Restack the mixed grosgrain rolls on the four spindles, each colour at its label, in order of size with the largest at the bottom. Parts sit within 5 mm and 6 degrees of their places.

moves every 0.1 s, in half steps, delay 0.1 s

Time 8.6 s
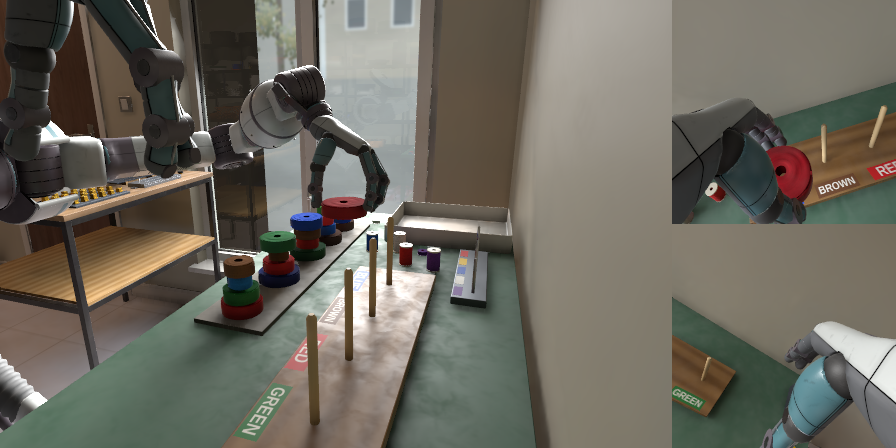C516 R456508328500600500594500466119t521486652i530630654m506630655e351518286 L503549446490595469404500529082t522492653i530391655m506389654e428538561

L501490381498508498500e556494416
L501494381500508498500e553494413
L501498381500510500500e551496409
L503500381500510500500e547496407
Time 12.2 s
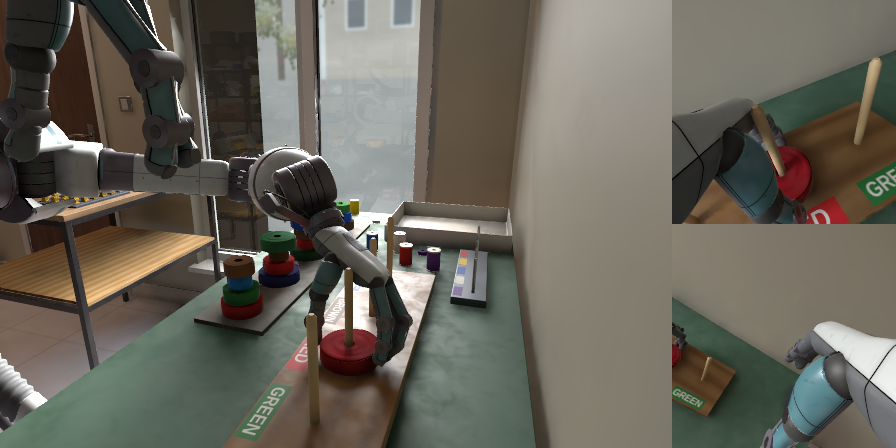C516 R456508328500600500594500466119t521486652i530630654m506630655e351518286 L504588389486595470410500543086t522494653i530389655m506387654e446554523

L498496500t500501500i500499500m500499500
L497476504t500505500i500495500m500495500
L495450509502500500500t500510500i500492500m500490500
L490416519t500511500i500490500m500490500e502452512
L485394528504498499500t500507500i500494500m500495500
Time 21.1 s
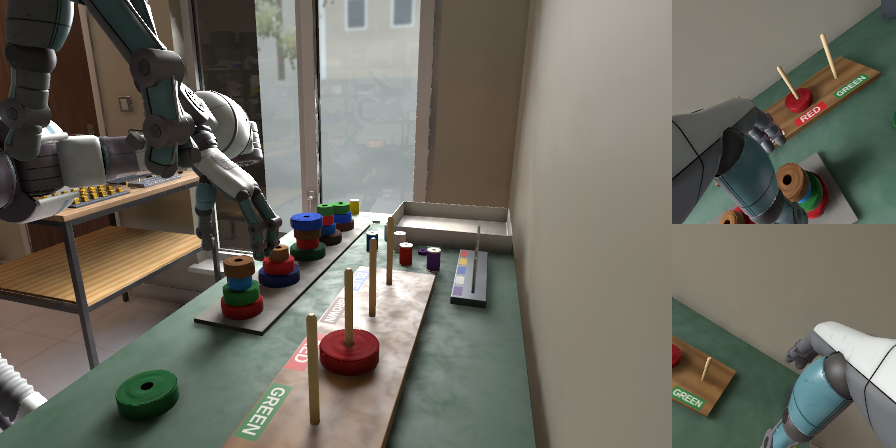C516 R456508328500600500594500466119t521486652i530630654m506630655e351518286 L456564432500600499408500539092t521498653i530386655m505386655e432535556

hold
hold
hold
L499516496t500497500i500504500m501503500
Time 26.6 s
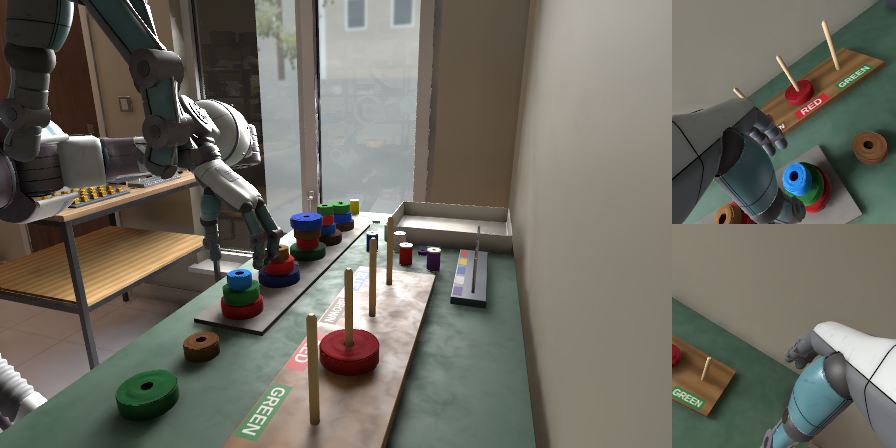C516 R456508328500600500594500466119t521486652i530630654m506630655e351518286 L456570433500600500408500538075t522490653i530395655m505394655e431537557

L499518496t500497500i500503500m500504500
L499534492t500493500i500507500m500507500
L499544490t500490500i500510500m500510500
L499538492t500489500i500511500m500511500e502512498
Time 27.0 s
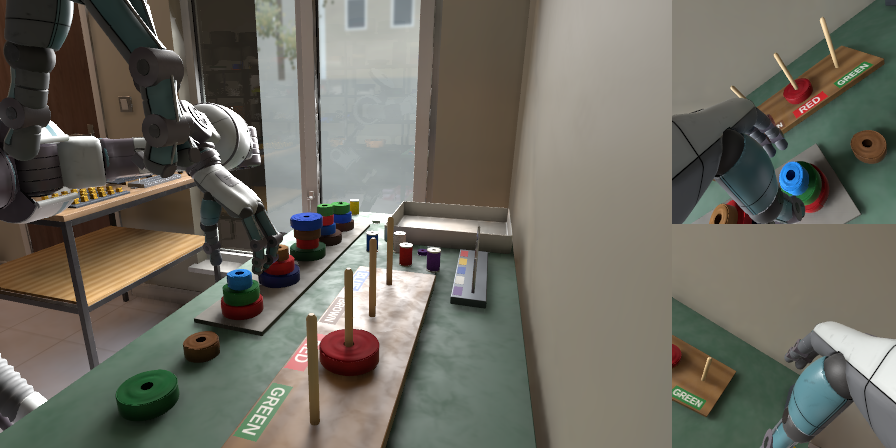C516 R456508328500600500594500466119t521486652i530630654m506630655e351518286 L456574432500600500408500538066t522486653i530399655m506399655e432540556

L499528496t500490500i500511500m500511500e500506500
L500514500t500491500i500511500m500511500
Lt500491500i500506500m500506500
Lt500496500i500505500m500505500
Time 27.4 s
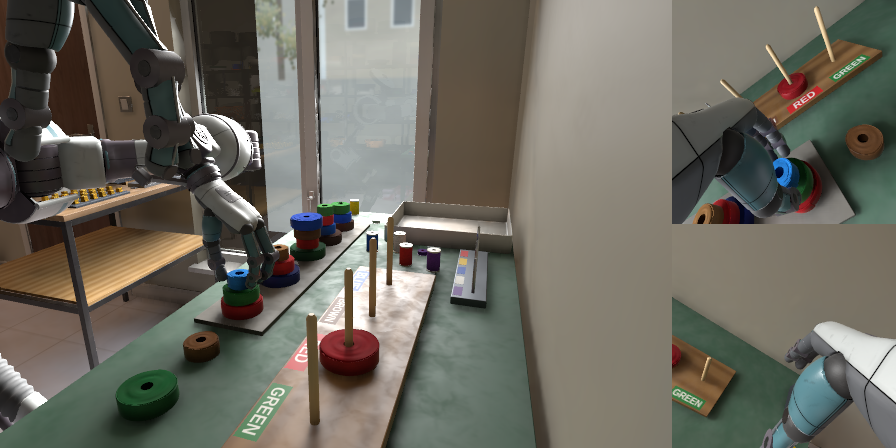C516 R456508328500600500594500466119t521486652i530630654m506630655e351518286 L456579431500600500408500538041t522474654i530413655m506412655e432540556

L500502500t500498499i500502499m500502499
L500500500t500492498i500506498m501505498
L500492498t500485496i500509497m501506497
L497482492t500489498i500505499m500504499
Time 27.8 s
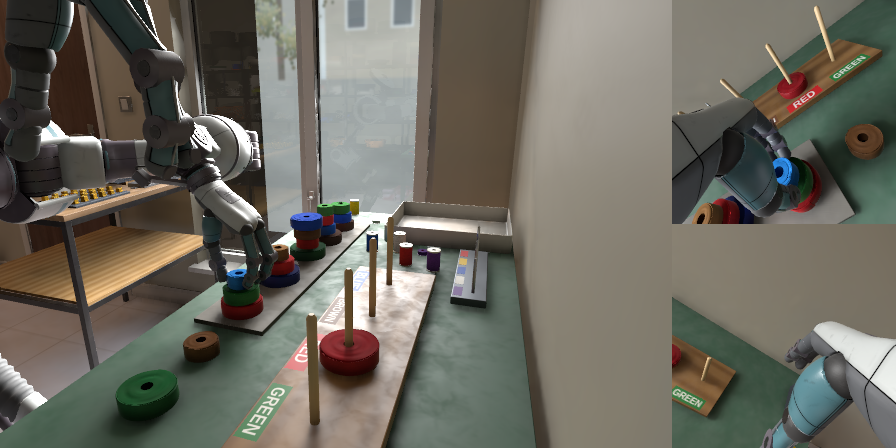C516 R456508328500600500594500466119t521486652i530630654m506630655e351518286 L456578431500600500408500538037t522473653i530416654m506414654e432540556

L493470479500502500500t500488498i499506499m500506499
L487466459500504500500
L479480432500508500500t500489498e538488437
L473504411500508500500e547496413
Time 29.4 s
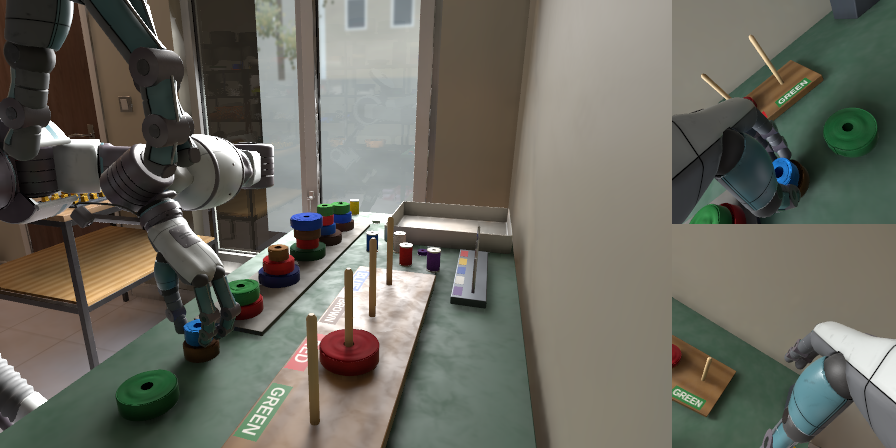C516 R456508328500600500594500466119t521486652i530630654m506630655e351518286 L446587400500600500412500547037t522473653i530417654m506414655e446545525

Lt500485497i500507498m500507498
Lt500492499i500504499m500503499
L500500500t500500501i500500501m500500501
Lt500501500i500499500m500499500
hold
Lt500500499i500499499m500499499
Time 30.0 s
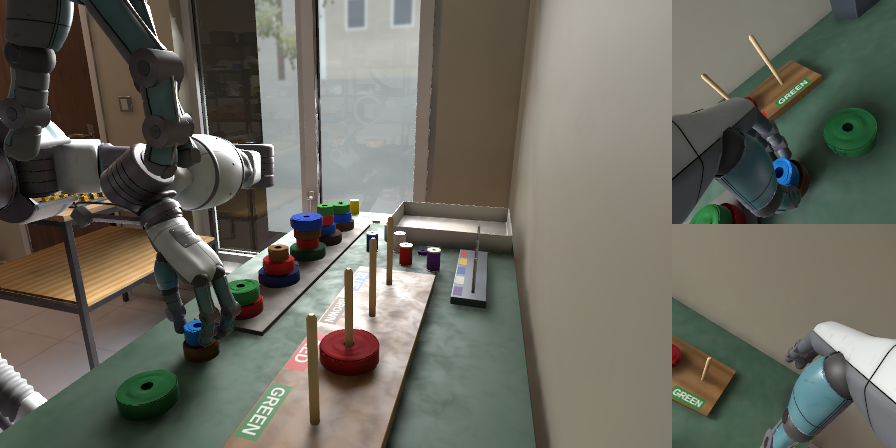C516 R456508328500600500594500466119t521486652i530630654m506630655e351518286 L446587400500600500412500547040t521475653i530416654m505413655e446545525

Lt500501500i500498500m500498500
L500490502t500505500i500494500m500494500
L501470504t500509500i499489501m500491500
L506452515t500510500i499487500m500489500
L511446537500498500500t500510500i500487500m501489500
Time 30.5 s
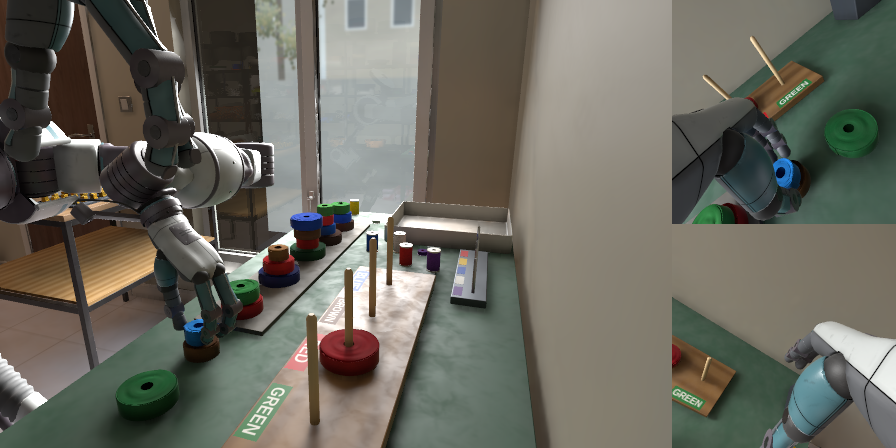C516 R456508328500600500594500466119t521486652i530630654m506630655e351518286 L446584400500600500412500547054t521481653i530407655m505406655e446543526

L520456564500494500500t500510500i500489500m501490500e477474559
L527474589500490500500t500510500i500489500m500490500e464482585
L533488603500490500500t500511500i500489500m500489500e453488605
L534496609500490500500t500511500i500489500m500489500
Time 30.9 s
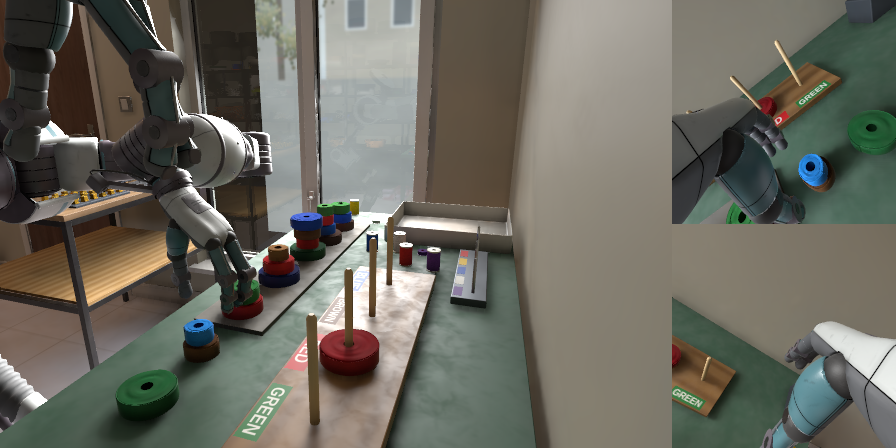C516 R456508328500600500594500466119t521486652i530630654m506630655e351518286 L451576414500600500410500543081t521493653i530392655m506392655e440539542

L530498595500492500500t500507500
L521500572502494502500t500502500
L513500543502496502500
L506500519
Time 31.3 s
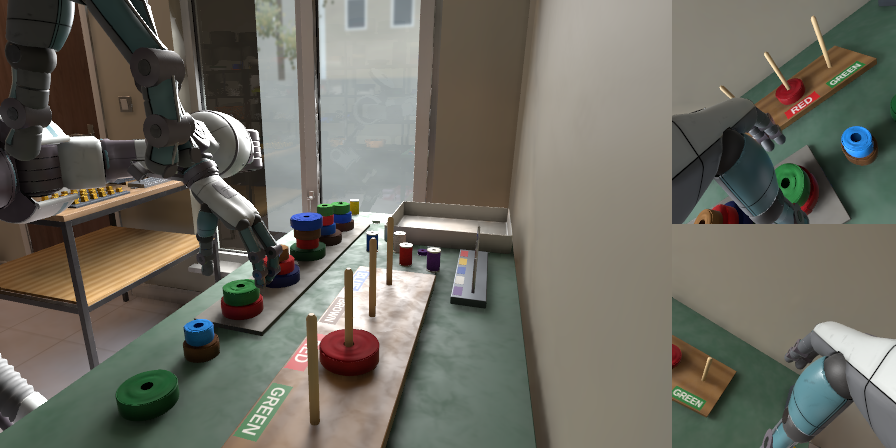C516 R456508328500600500594500466119t521486652i530630654m506630655e351518286 L456576431500600500408500539098t521501653i530383655m506383655e431540557

hold
hold
L500500498
L500504498t500498500i500501500m500501500
L499518494t500495500i500505500m500505500
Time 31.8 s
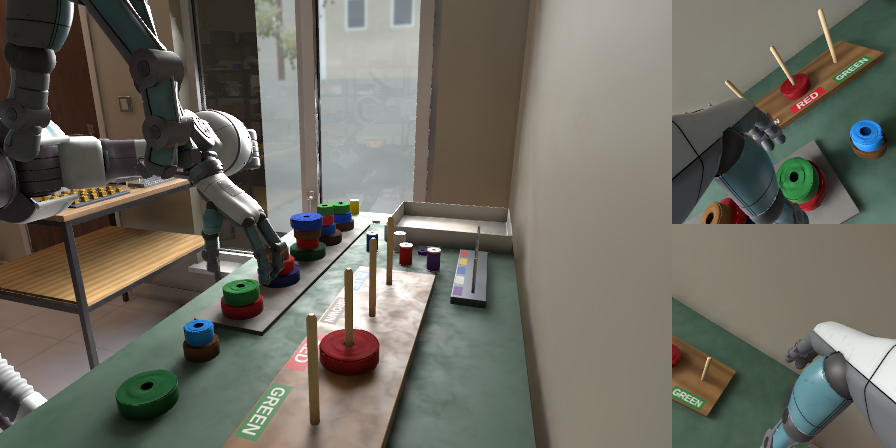C516 R456508328500600500594500466119t521486652i530630654m506630655e351518286 L457576432500600500408500538097t521501653i530383655m506383655e431540557

L497532492t500492500i500508500m500508500
L497540492t500490500i500510500m500510500e502514498
L497538494t500489500i500511500m500511500e500512500
L500528498t500489500i500511500m500511500e499508504
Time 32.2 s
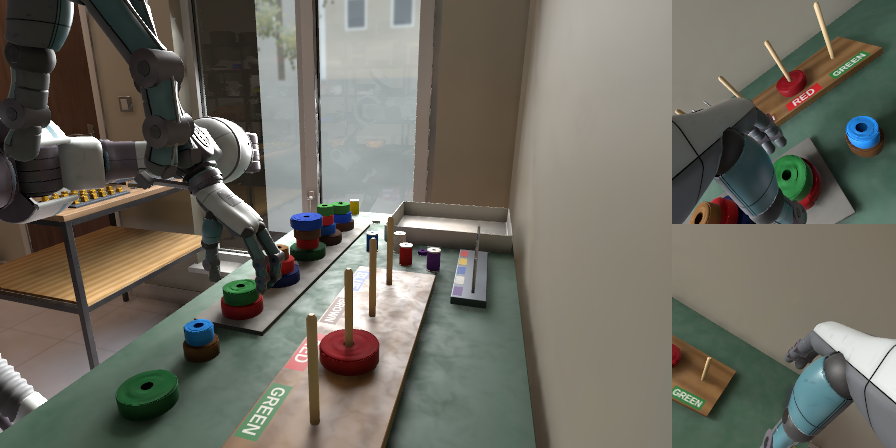C516 R456508328500600500594500466119t521486652i530630654m506630655e351518286 L456582431499600500408499538079t521492653i530393655m506393655e431542556

L500516500t500490500i500511500m500511500
Lt500492500i500505500m500505500
Lt500502500i500500499m500501500
Lt500496500i500503500m500502499
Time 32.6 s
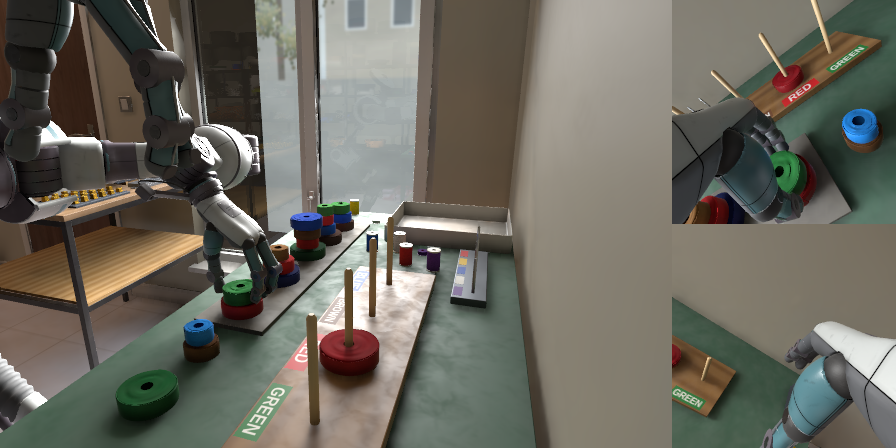C516 R456508328500600500594500466119t521486652i530630654m506630655e351518286 L456585431500600500408499538063t521485653i530402654m506401655e431543557

L500500500t501488499i500508499m500505499
L500490498t501483498i500511499m500506499
L497476490m500506499
L490462469500502498500t501482498i499512499m500509499
L483456444500506498500
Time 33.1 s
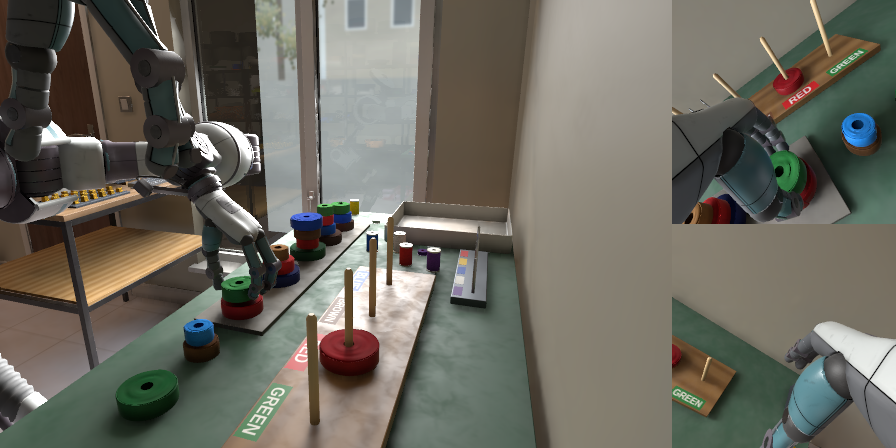C516 R456508328500600500594500466119t521486652i530630654m506630655e351518286 L455581429500600500408500539059t522483653i530404655m506402655e433542554

L473466415500508500500e548480419
L467482397500510500500i500512498e554486398
L467496395500510500500e549492397
L470508409500510500500
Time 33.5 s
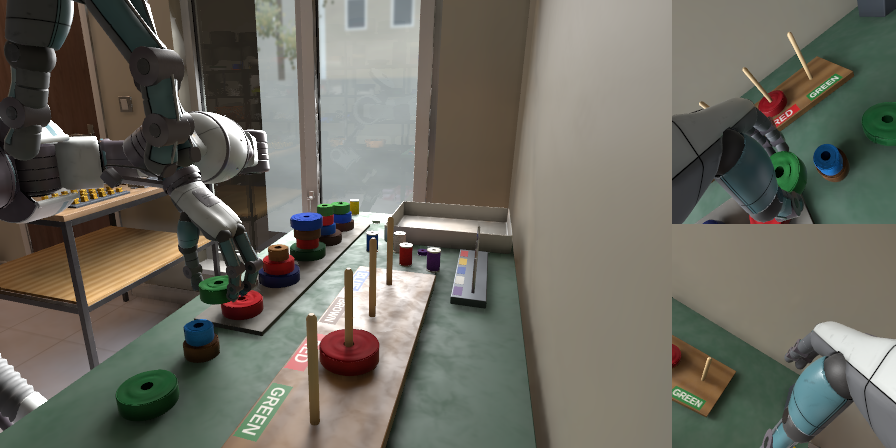C516 R456508328500600500594500466119t521486652i530630654m506630655e351518286 L449577410500600500410500544059t522483653i530405655m505403655e443539536

L480514434
L487524459498504500500
L494522481t500483497i500510498m501507498
L497518492500502500500
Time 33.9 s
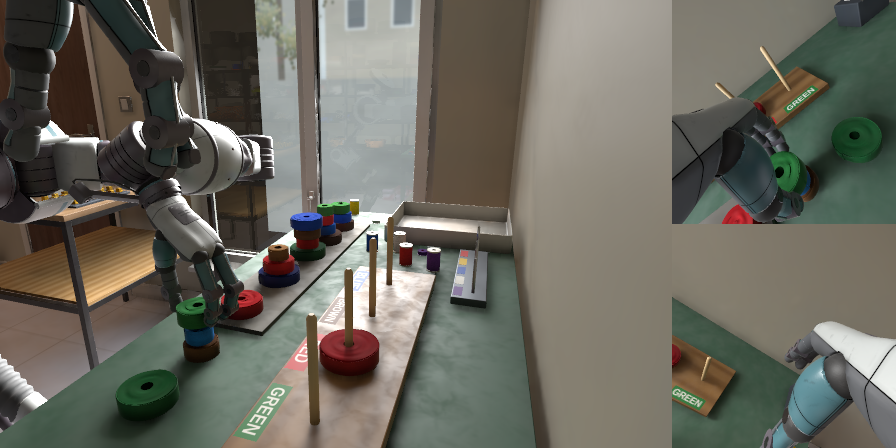C516 R456508328500600500594500466119t521486652i530630654m506630655e351518286 L446580400500600500412500547059t522483653i530405655m506403655e446542526

L498510496
Lt500481498i499510499
L500502500
hold
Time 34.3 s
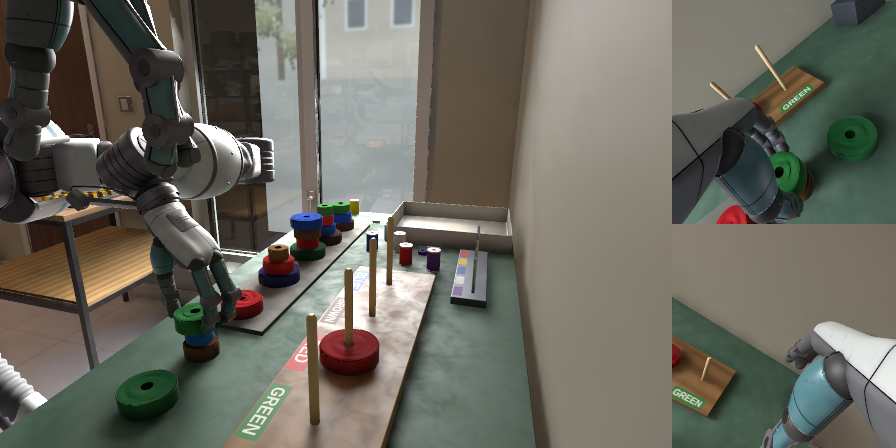C516 R456508328500600500594500466119t521486652i530630654m506630655e351518286 L446581400500600500412500548059t521483653i530405654m506403654e446542525

hold
Lt500491499i500506499m500504499
Lt500501500i500501500m500501500
L500500502i500499500m500499500
hold
Lt500499500i500499500m500499500
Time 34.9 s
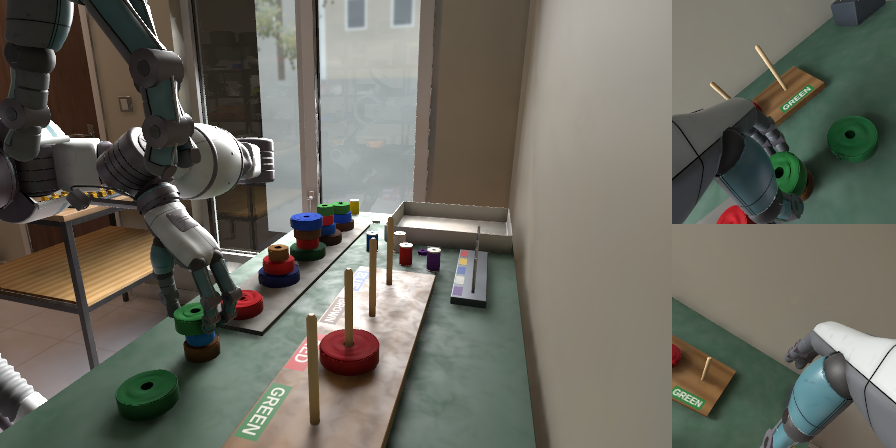C516 R456508328500600500594500466119t521486652i530630654m506630655e351518286 L446581400500600500412500548063t521486653i530403655m506401655e446542525

L500498500t500501500i500499500m500499500
L502478504498500500500t500505500i500494500m500495500
L503458510t500508500i500488500m500491500e498476512
L512454535492496503500t500509500i500487500m500489500e484480548
L518468560485494508500t500509500i500489500m500489500e466500585
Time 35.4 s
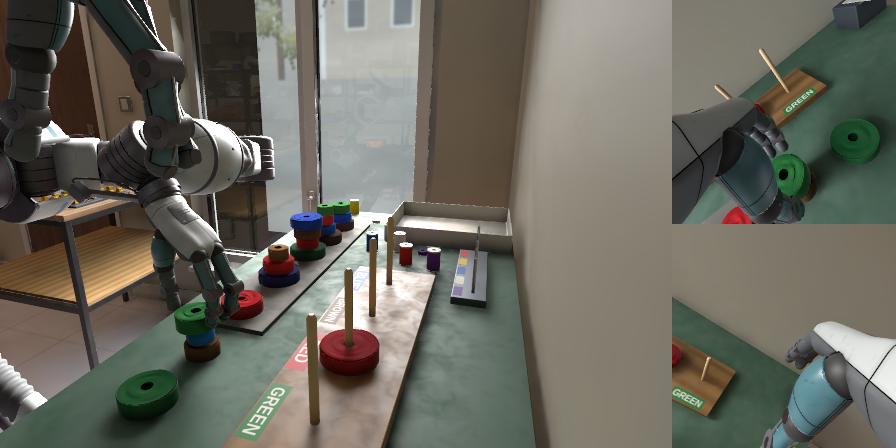C516 R456508328500600500594500466119t521486652i530630654m506630655e351518286 L446576401500600499412500548076t521491653i530395655m506395655e445539529

L530496591479492511500t500510500i500490500m500490500e442522630
L534522611475492513500t500511500i500490500m500490500e419534655
L539536618473492513500i500492500m500492500e400534662
L537536614473490511500e390526651
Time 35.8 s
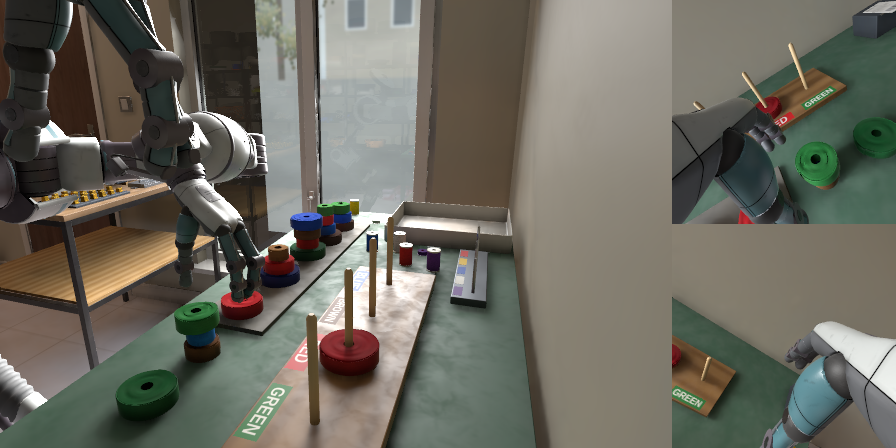C516 R456508328500600500594500466119t521486652i530630654m506630655e351518286 L452576419493599485410500543102t521504653i530381655m506382655e431544557

L530530593477492511500
L521522568483494508500
L512514535
hold
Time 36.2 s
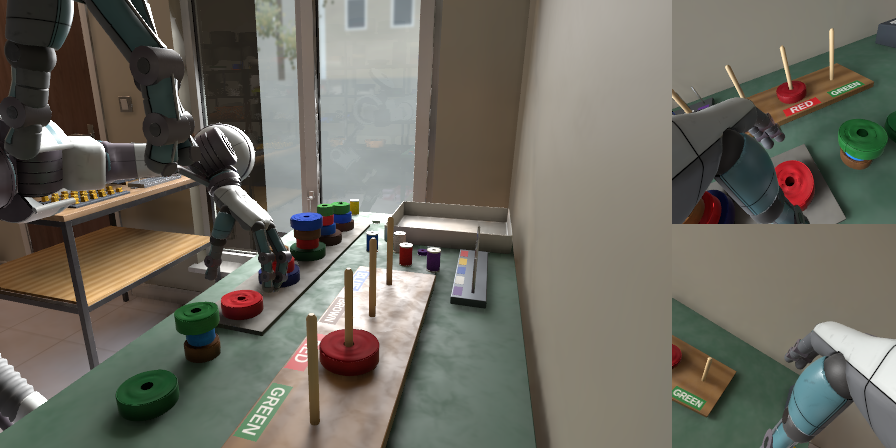C516 R456508328500600500594500466119t521486652i530630654m506630655e351518286 L457581435488595470408500538108t521506653i530378655m506378655e416546575

hold
L500500498500500500500
hold
hold
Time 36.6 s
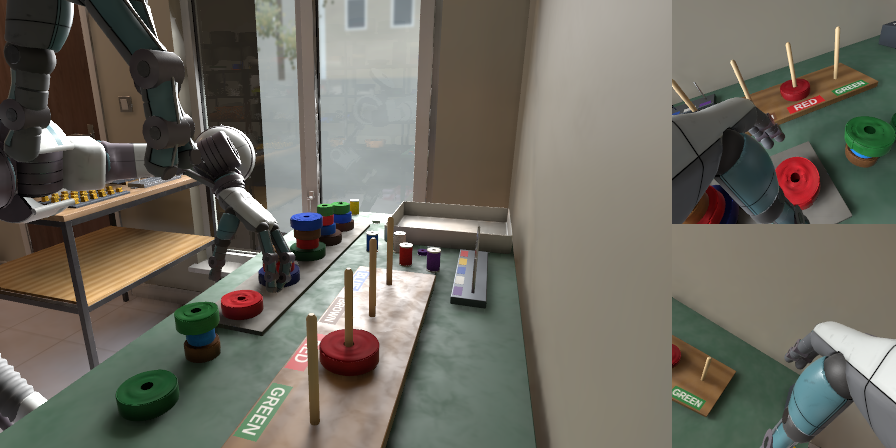C516 R456508328500600500594500466119t521486652i530630654m506630655e351518286 L458582436488595470408500538108t521506653i530378655m506378655e416546575

L497516490t500496500i500503500m500503500
L493532479t500492500i500507500m500507500
L493544477t500490500i500509500m500510500
L496540484t500489500i500510500m500511500
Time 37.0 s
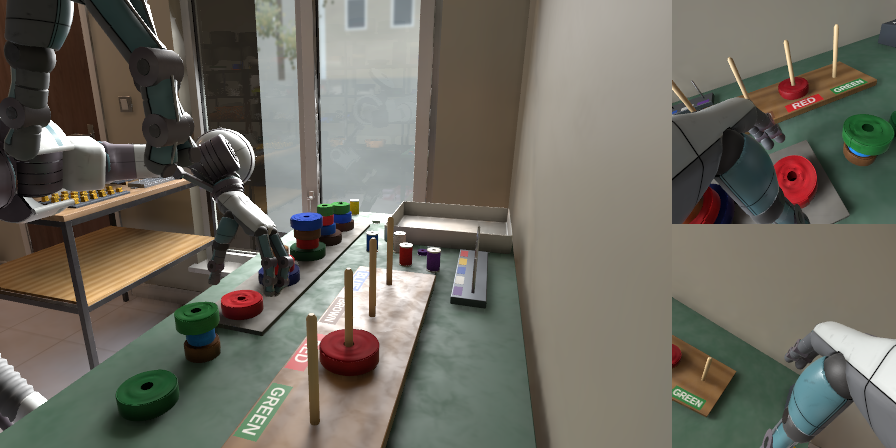C516 R456508328500600500594500466119t521486652i530630654m506630655e351518286 L457586433488595470408500538097t521501653i530383655m506383655e418549573

L497528494t500489500i500510500m500511500
L498514498t500489500i500511500m500511500
Lt500499500i499500500m500501500
Lt500494500i500502500m500501499
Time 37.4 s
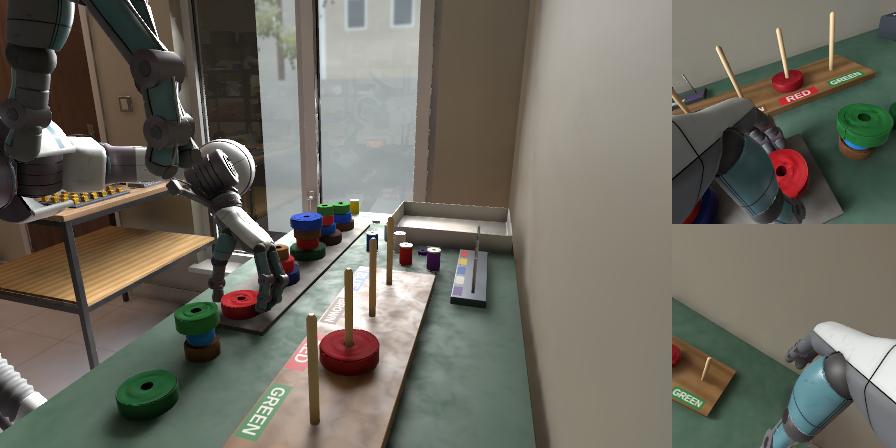C516 R456508328500600500594500466119t521486652i530630654m506630655e351518286 L456591432488595470408500538073t522489653i530396655m506396655e418551572

Lt500487500i500506500m500503499
L500498500t501482499i500510499m500505499
L502488498t501485499m500506499
L507474493t501483498i500512499m500509499
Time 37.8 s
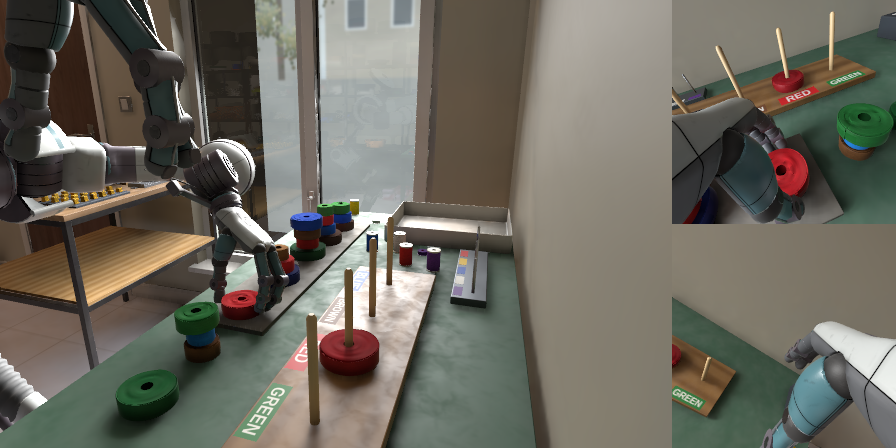C516 R456508328500600500594500466119t521486652i530630654m506630655e351518286 L456590432488595470408500538071t522486653i530396655m506395654e418551572

L522448481e524480479
L540428465e541474458
L558418450500502500500t500482499e553474443
L569422439e559478428
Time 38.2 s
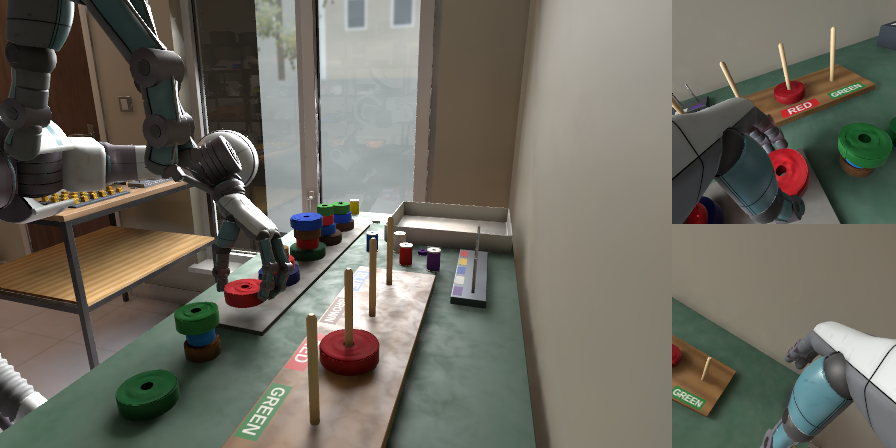C516 R456508328500600500594500466119t521486652i530630654m506630655e351518286 L463577426487595470408500539070t522487653i530397654m506396654e425546565

L574426434500502500500e560478420
L576426434500502498500e556474420
L574428434500502498500
L574426434500502498500
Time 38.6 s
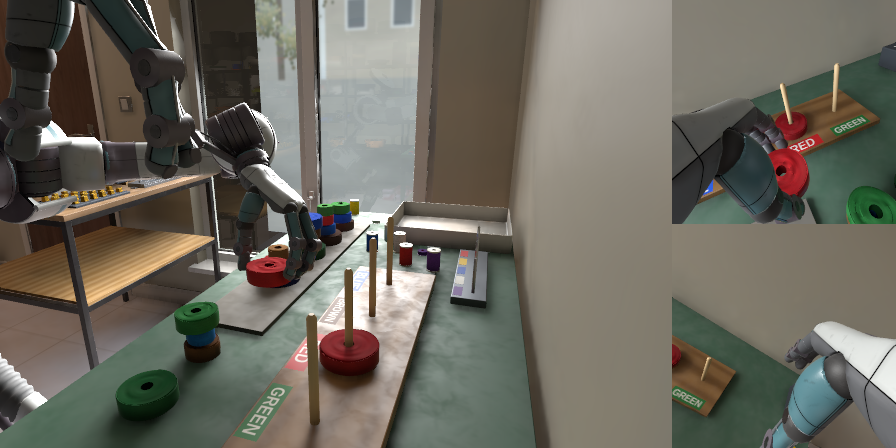C516 R456508328500600500594500466119t521486652i530630654m506630655e351518286 L476565414487595470408500540070t522487653i530397654m506396654e436542549

L574428434
L576432434500502498500e540468414
L582450429e537472409
L583472427498502498500e533482409
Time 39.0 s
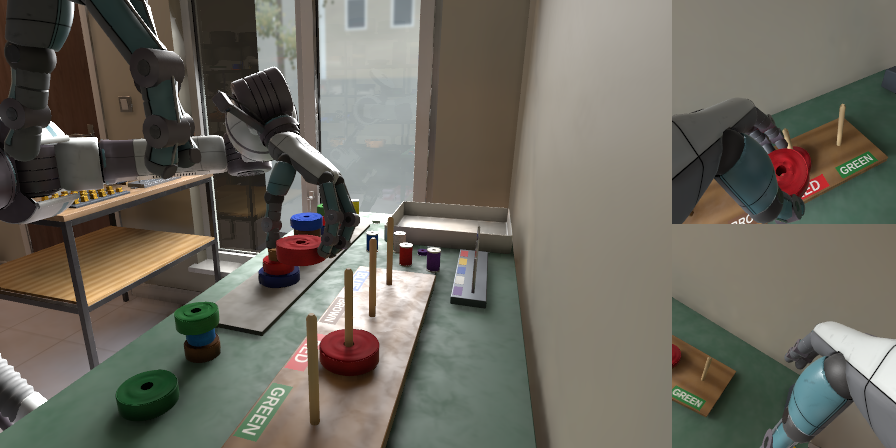C516 R456508328500600500594500466119t521486652i530630654m506630655e351518286 L491551401486595471409499542070t522487653i530397654m506396654e444536531

L573498436e525496424
L554508453500500498500
L529508476
L509504493
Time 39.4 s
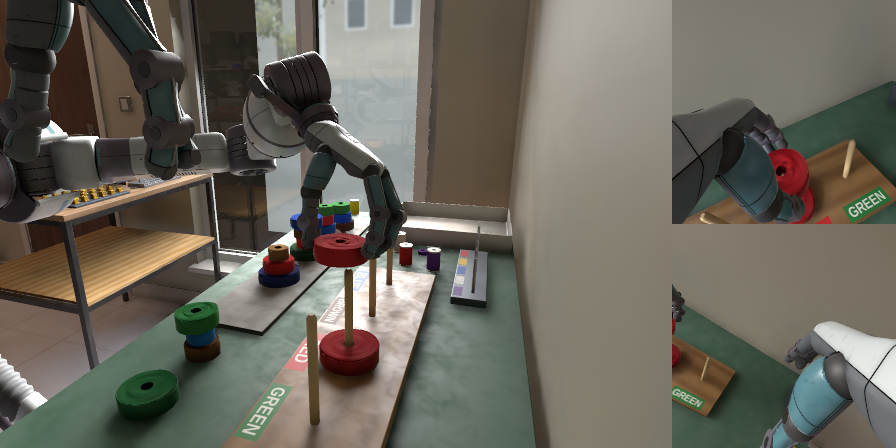C516 R457508327500600500594500466119t521486652i530630654m506630655e351517286 L504549389485595471410499543070t522487653i530397654m506396654e448535518

hold
hold
hold
hold
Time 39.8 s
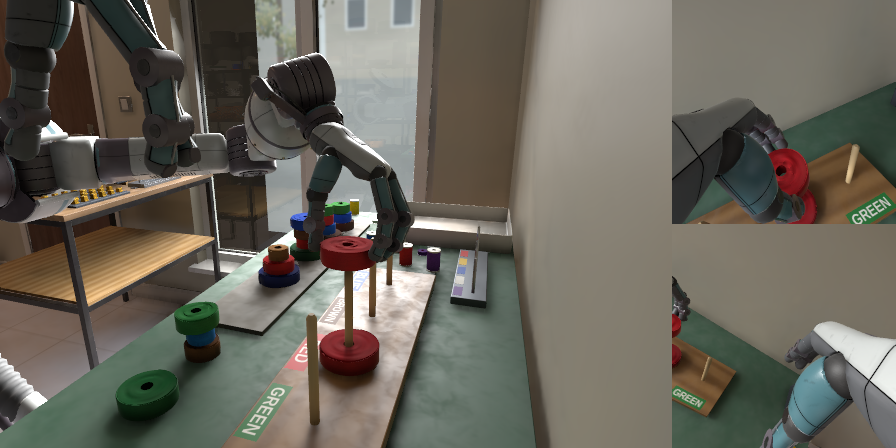C516 R456508328500600500594500466119t521486652i530630654m506630655e351518286 L504549389486595471409500543070t522487653i530397654m506396654e448535518

L500508500
L500514502
L500524502
L500528502
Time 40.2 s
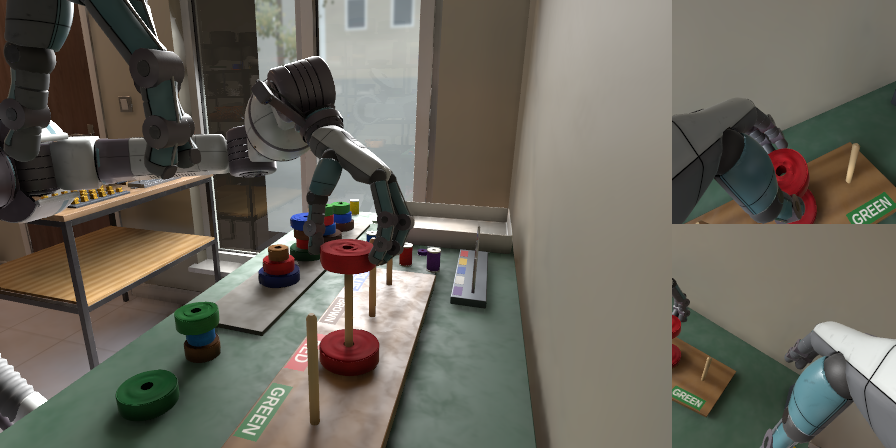C516 R456508328500600500594500466119t521486652i530630654m506630655e351518286 L504551389486595471409500542070t522487653i530397654m506396654e448536519

L500538500
L500546500
L500564500e497528510
L500578500e496532513
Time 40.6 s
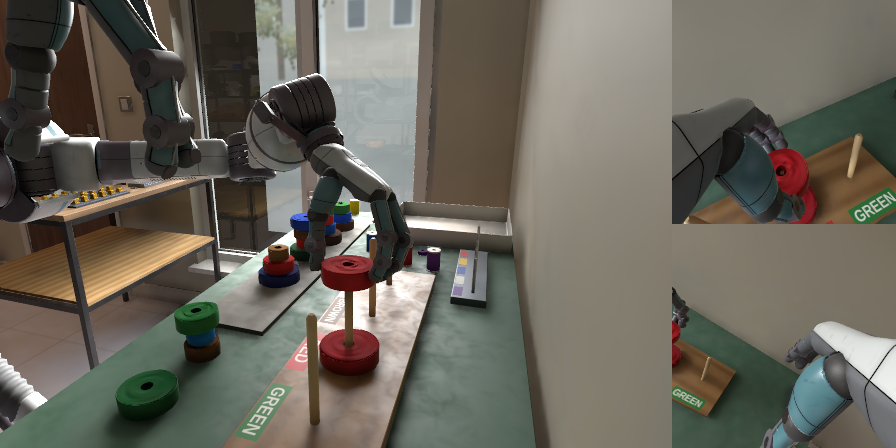C516 R456508328500600500594500466119t521486652i530630654m506630655e351518286 L504559389486595471409500542070t522487653i530397654m506396654e448541520

L500586500e495540511
L500584500e495538509
L500568500e495532509
L500546500498500500500e497524504
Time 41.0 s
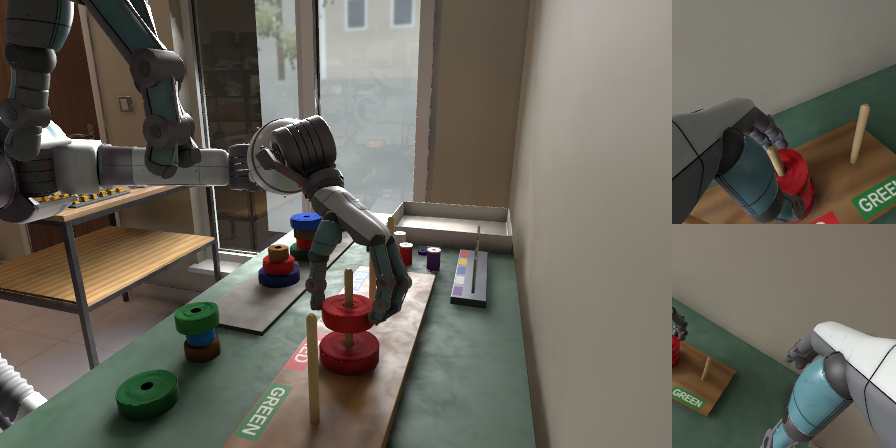C516 R456508328500600500594500466119t521486652i530630654m506630655e351518286 L504576389486595471409500543070t522487653i530397654m506396654e447548522

L500528500e497512506
L498520500e498508502
L500508500
hold
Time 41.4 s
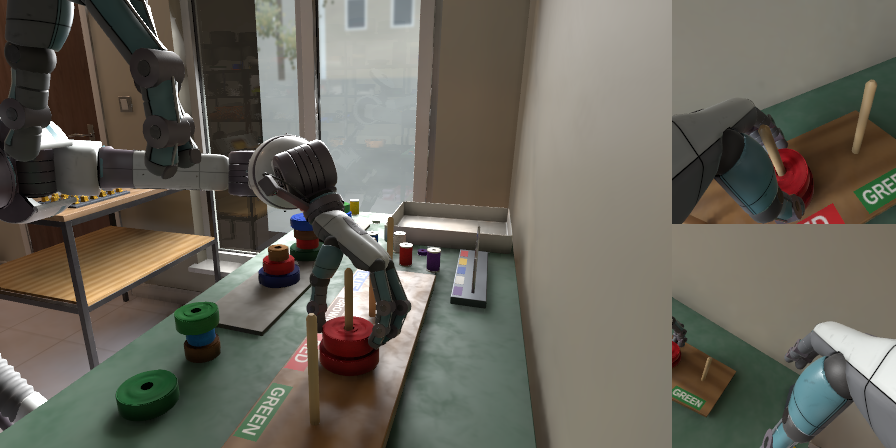C516 R456508328500600500594500466119t521486652i530630654m506630655e351518286 L504582389486594470409500543070t522487653i530397654m506396654e446550523

L500502500
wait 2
Lt500491500i499505500m501504500
L500500500t499500500i500501500m500501500
Lt500501500i500499500m500499500
hold
L500500500t500501500i500499500m500499500
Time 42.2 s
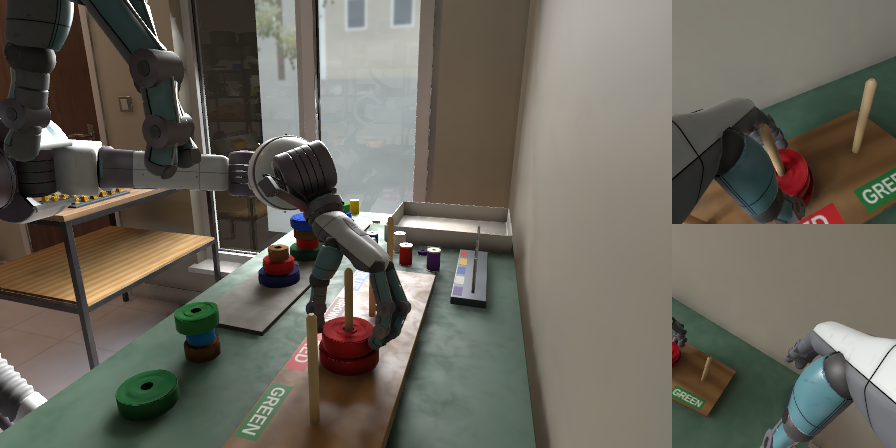C516 R456508328500600500594500466119t521486652i530630654m506630655e351518286 L504582389486594470410500543074t522489653i530395654m506395654e446550523

L500494500i500499500m500499500
L498474502t500505500i500495500m500495500
L497450506502500500500t500509500i500492500m500492500
L492418515i500492500m500492500
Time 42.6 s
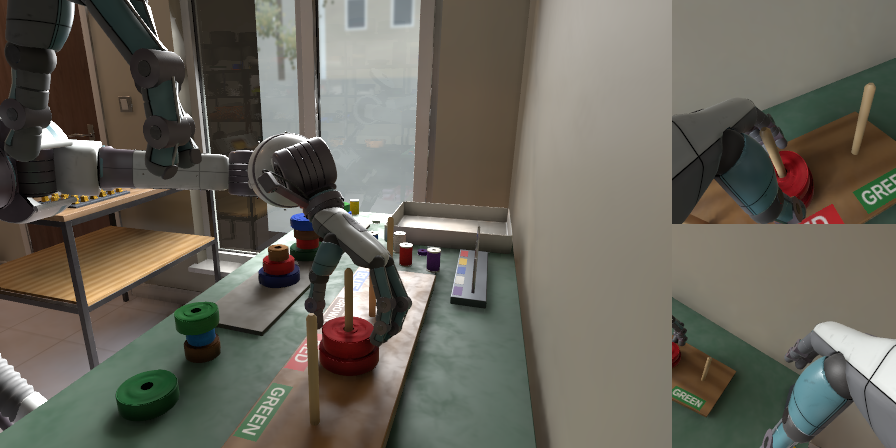C516 R456508328500600500594500466119t521486652i530630654m506630655e351518286 L504577389486595470409500543083t522494654i530390655m506390654e446548523

L487396526504498499500m500496500e500448512
L484386534504498498500e497438521
L480400545506498497500
L470440562508496499500t499500500
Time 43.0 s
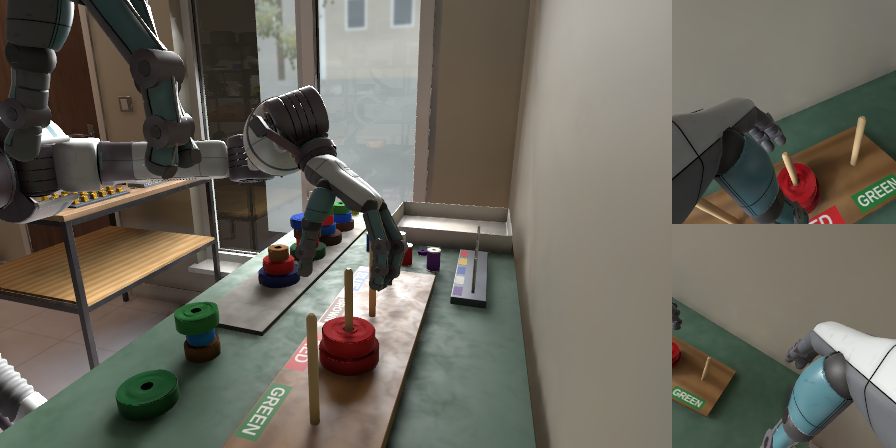C516 R456508328500600500594500466119t521486652i530630654m506630655e351518286 L501557396488595473409500541093t522499654i530386655m506386654e446538526

L462478581510494499500
L454510597512494497500
L451524605514492496500e459494590
L449530609514492496500
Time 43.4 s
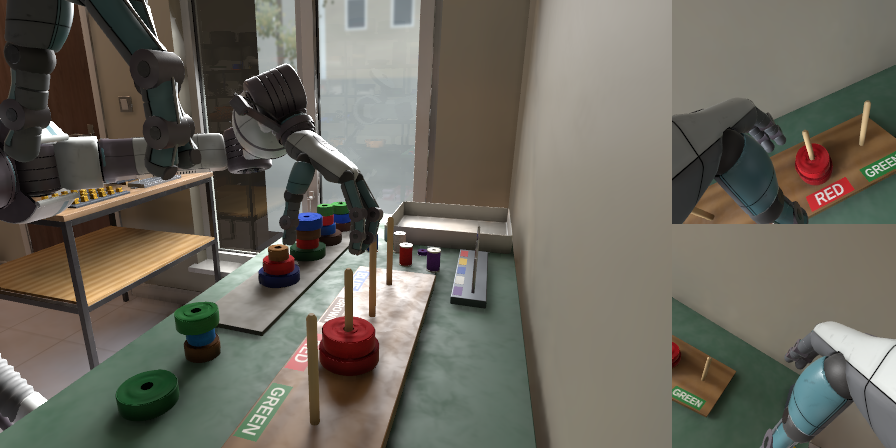C516 R456508328500600500594500466119t521486652i530630654m506630655e351518286 L493556414492597479407500537092t521499654i530386655m506386654e440536541

L449530607514492496500
L447532608514494498500
L449532607514494498500
L449532607514492498500
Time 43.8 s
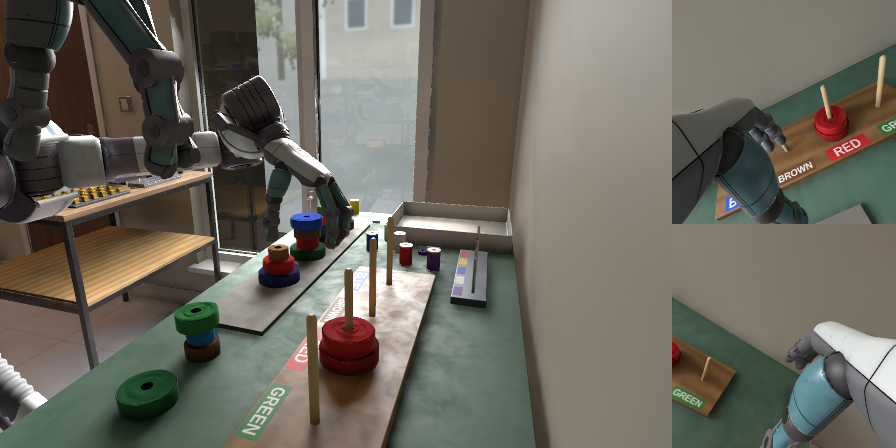C516 R456508328500600500594500466119t521486652i530630654m506630655e351518286 L483561436496599487405500532092t521499654i530386655m506386654e429537559

L449532607514492498500e434496581
L447532608516492498500
L451530603514494496500
L458524586512494497500
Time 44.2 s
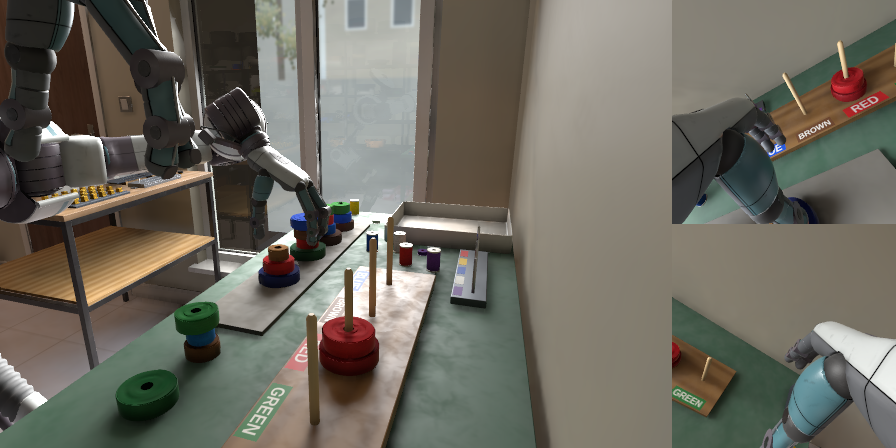C516 R456508328500600500594500466119t521486652i530630654m506630655e351518286 L473567457499600496404501527092t521499654i530386655m506386654e416537576

L470518562508496499500
L484512532506498501500
L495506511
hold
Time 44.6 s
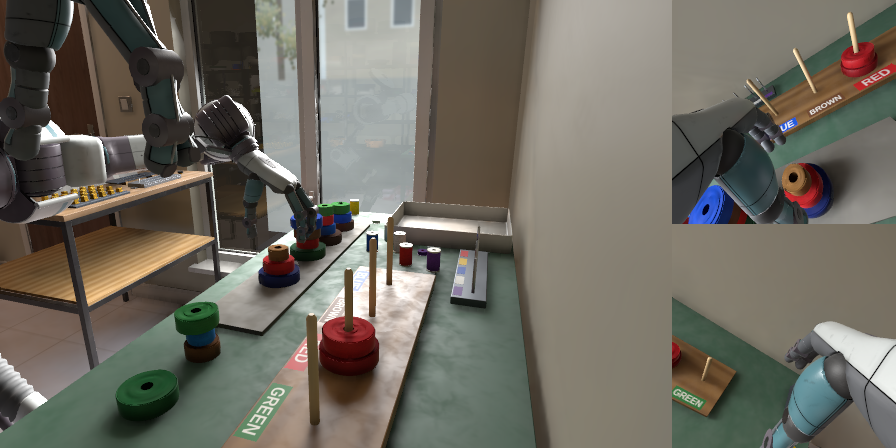C516 R456508328500600500594500466119t521486652i530630654m506630655e351518286 L469570466500600500403500525092t521499654i530386655m506386654e409537582

hold
hold
L499516496t500498500i500504500m500504500
L501532492t500494500i500508500m500507500
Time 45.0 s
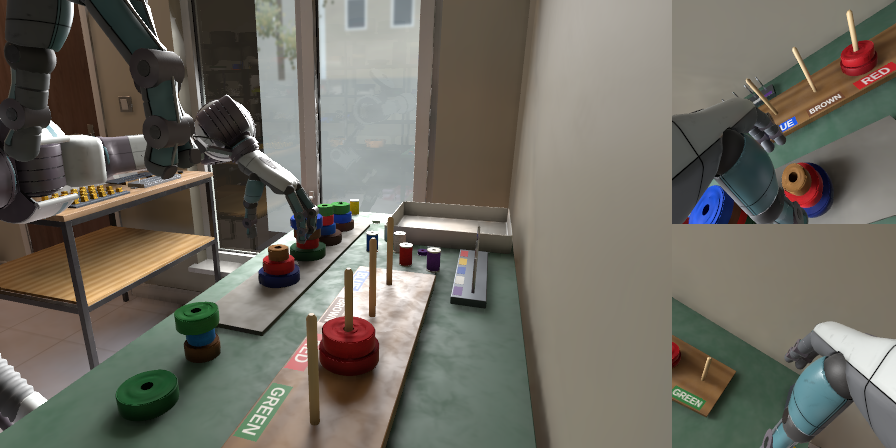C516 R456508328500600500594500466119t521486652i530630654m506630655e351518286 L469571466500600500403500525092t521498654i530386654m506386654e409538581

L501544492t500491500i500510500m500510500
L499540494t500490500i500511500m500511500
L498528498t500490500i500511500m500511500
L498514500t500491500i500511500m500511500
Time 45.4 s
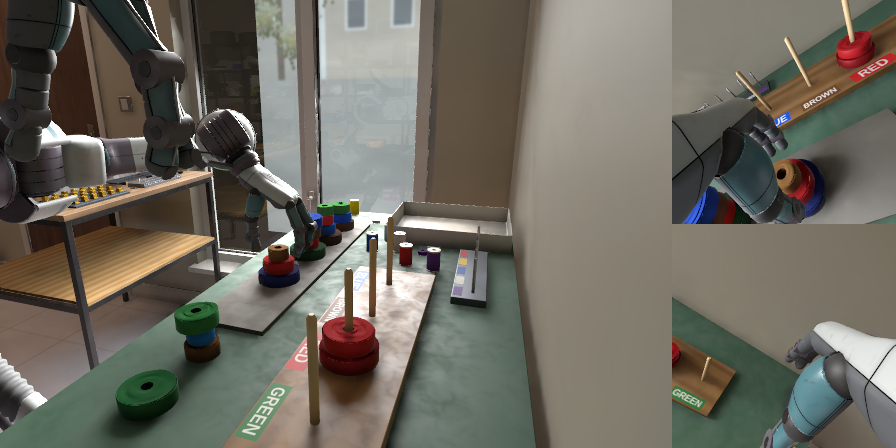C516 R456508328500600500594500466119t521486652i530630654m506630655e351518286 L469578465500600500403500525067t521487654i530400655m506400654e410540581

Lt500491500i500511500m500511500
Lt500491500i500511500m500511500
Lt500491500i500510500m500510500
Lt500490500i500505500m500505500
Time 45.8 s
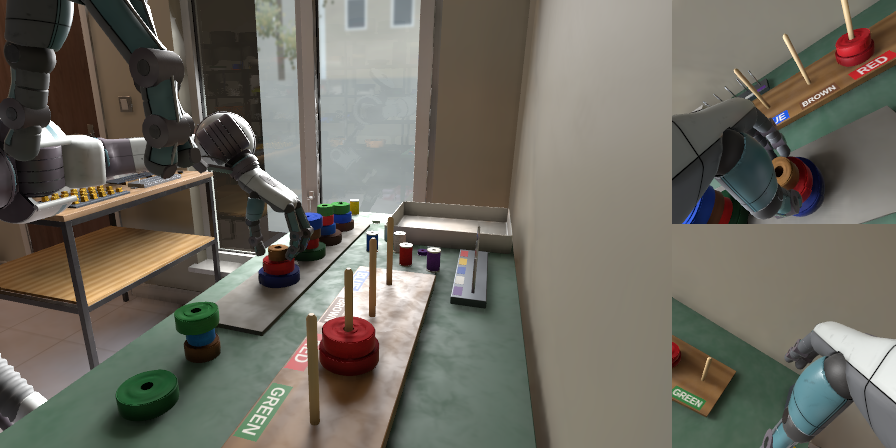C516 R456508328500600500594500466119t521486652i530630654m506630655e351518286 L469579465500600500403500525043t521477654i530414655m506413654e410540581

Lt500500499i500501500m500501500
Lt500495499i500503499m500502499
Lt501489497i499508498m500505498
Lt501484497i499510497m500506498
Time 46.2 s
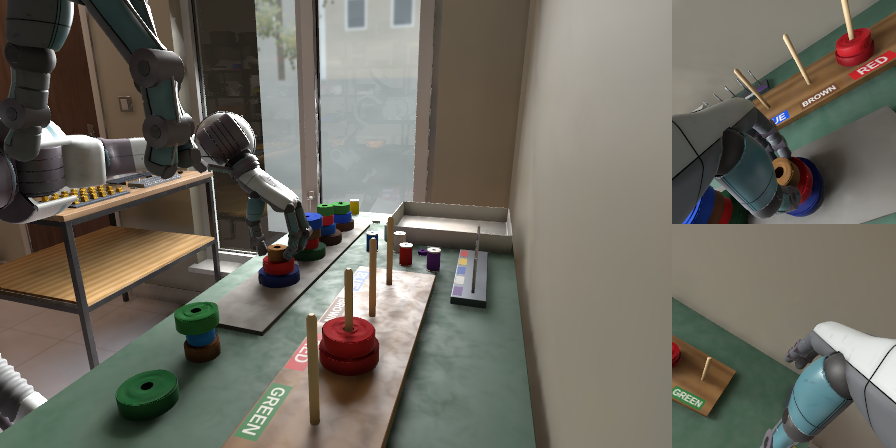C516 R456508328500600500594500466119t521486652i530630654m506630655e351518286 L469579465500600500403500525038t522474653i530416654m506414654e410540581

L499490496t501488498i500508498m500505499
L497478490t500490499i500508499m501506499e509488493
L491468473500502500500
L482468452500506500500t500489498
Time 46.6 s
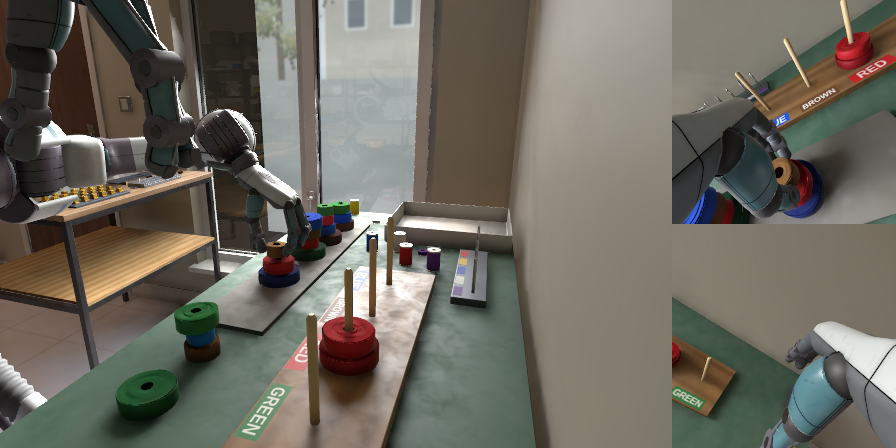C516 R456508328500600500594500466119t521486652i530630654m506630655e351518286 L469575463500600500403500525037t521474653i530418654m506416654e411539580

L470488425500510500500
L464514406500512500500e561504440
L461542400500512500500t501487498e564510429
L464554406500512500500t501488498i500506498
